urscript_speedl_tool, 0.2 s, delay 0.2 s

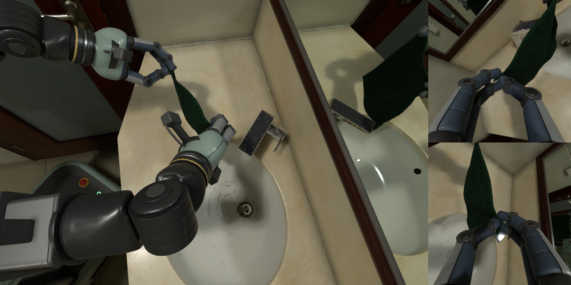R 28 420 186, 27 65 71, 73 -62 29, 0, tips 0 -5 146, 12 4 147, -12 4 147. L -80 419 324, 79 58 21, -21 57 -79, 0, tips 0 4 145, 12 -5 147, -12 2 145. Camera 1451, 6 94 35, 100 -6 0

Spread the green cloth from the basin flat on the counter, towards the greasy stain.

speedl(in_tool([0.077, 0.102, 0.163, -0.10, -0.03, 0.08]), a=5) # right
rq_move(255) # right
set_thumb([0.000, 0.000, 0.000]) # right
set_index([0.000, 0.000, 0.000]) # right
set_middle([0.000, 0.000, 0.000]) # right
speedl(in_tool([-0.065, -0.168, 0.116, 0.14, -0.01, -0.03]), a=5) # left
rq_move(255) # left
set_thumb([0.000, 0.000, 0.000]) # left
set_index([0.000, 0.000, 0.000]) # left
set_middle([0.000, 0.000, 0.000]) # left
